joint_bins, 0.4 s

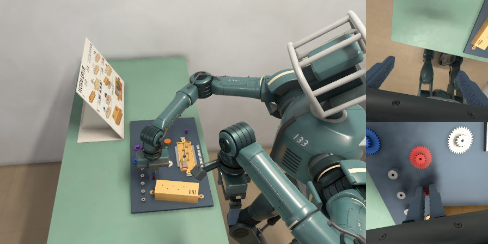R joints 81 27 -92 78 -97 83 -39, 532 -136 26, 0 -1 -100, -100 -1 0, 10. L joints 131 51 -97 111 -57 103 -117, 359 208 327, 0 0 -100, 0 -100 0, 110. Torso joints 345. Base. Camera 544 720 1047, -10 -74 -66, -99 11 2

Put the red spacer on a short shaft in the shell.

133 130 130 132 131 133 129 0 128 128 128 128 128 128 128 255 128 128 128 128
